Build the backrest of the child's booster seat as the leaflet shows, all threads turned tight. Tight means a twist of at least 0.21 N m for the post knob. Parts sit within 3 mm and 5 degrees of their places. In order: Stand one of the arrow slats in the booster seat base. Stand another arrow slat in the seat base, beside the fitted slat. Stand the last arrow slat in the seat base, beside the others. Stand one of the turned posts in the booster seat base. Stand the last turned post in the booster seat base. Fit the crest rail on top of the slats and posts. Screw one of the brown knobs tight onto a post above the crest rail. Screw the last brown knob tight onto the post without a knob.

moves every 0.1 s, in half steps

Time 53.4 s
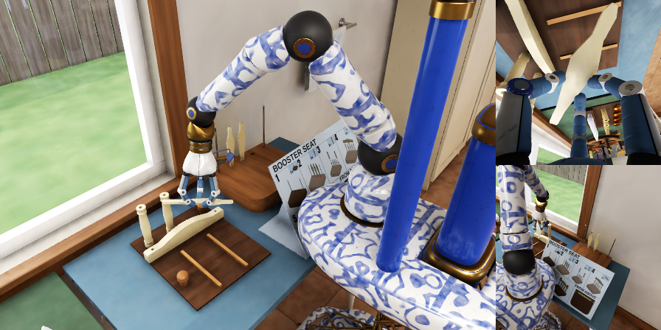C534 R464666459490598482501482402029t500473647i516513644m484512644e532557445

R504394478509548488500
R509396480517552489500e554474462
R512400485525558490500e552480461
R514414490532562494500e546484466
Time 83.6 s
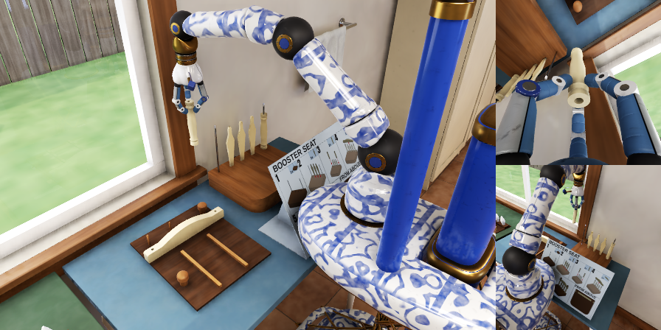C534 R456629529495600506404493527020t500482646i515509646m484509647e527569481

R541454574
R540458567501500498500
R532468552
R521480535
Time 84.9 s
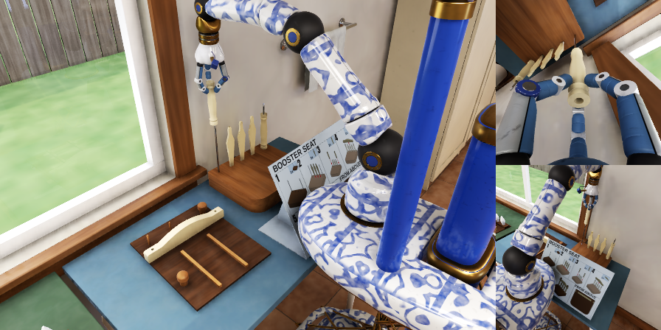C534 R470623546494600507404492527020t500482646i515509646m484509647e534567488

R504520499
R500526500
R500532500
R500548500
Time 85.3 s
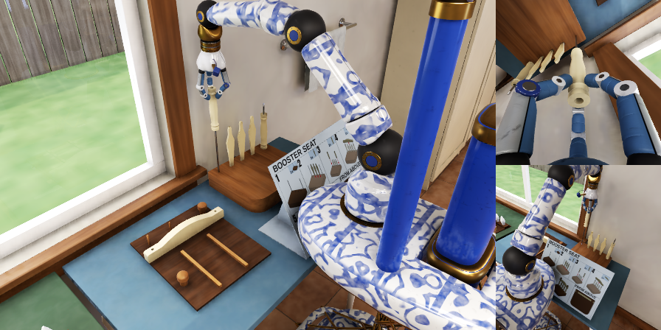C534 R471629546494600507404493527020t500482646i515509646m484509647e535567488

R500566500
R500574500
R503574499
R503576499
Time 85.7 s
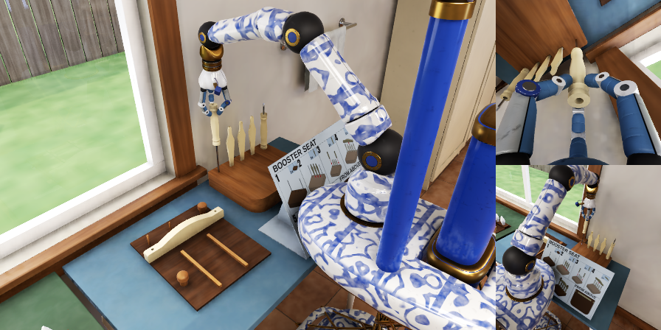C534 R470645546495600507404493527020t500482646i515509646m484509647e534568489

R500576500
R500574500
R502574501
R503568499
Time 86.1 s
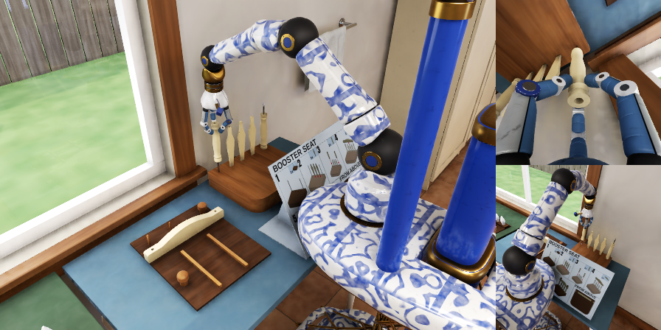C534 R470662546494600507404493527020t500482646i515509646m484509647e531572491

R501562498
R500546500
R502528501
R502512501
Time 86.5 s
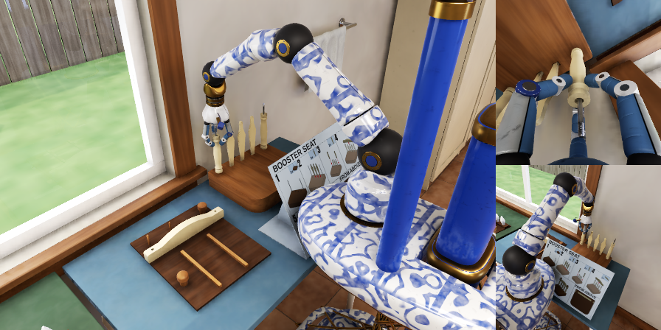C534 R470672546494600507404493527020t500482646i515509646m484509647e529575493

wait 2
Rt500507497i489495495m512494494
Rt500502499i496498499m504498499
Rt500499500i501500500m499500500
Rt500499500i501501500m499500500
Rt500498500i501501500m498501500
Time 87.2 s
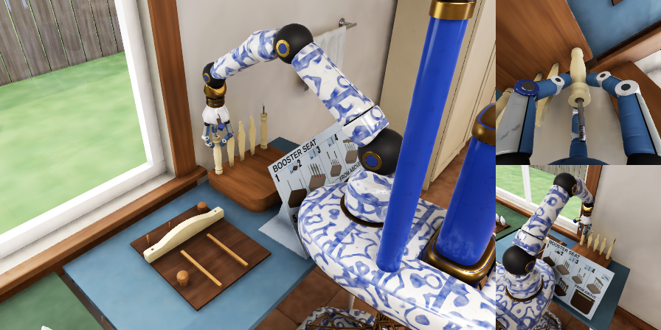C534 R470672546494600507404493527024t500481646i517510647m482511647e529575493

Rt500498500i501501500
Rt500494500i505503499m495503499
Rt500489500i511506499m491505499
Rt500486501i513507500m488506500
